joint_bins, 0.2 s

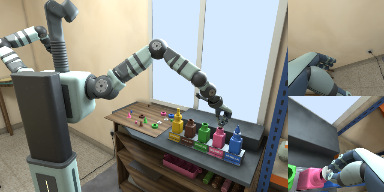R joints 154 45 -86 87 -34 -5 -2, 194 -746 172, 0 1 -100, 47 -88 -1, 4, tips 12 30 105, 20 49 106, 5 46 106, -9 35 51. L joints 170 53 47 109 81 -17 -35, 441 329 394, 0 0 -100, -99 -17 0, 81, tips 13 10 103, 18 -89 104, 3 -89 105, -11 -90 102. Torso joints 702. Base. Camera -691 -614 593, 91 26 -32, 27 -96 -2

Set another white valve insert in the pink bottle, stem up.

128 129 128 127 128 128 128 0 128 128 128 128 128 128 128 128 128 128 128 128 128 128 128 128 128 128 128 255 128 128 128 128 128 128 128 128 128 128 128 128 128 128 128 128
